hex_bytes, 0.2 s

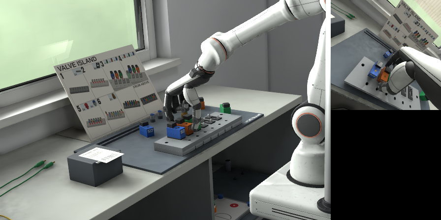R 16 583 1741, -1 100 -1, -78 0 62, 44, tips 20 22 177, 21 112 178, 9 62 97, -14 59 83, -32 59 76. Base. Camera 656, -2 29 96, 100 8 0

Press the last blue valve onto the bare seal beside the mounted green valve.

8007FA7EA800800800AE58008008008047F480080081183580080080080A7E283A800800800
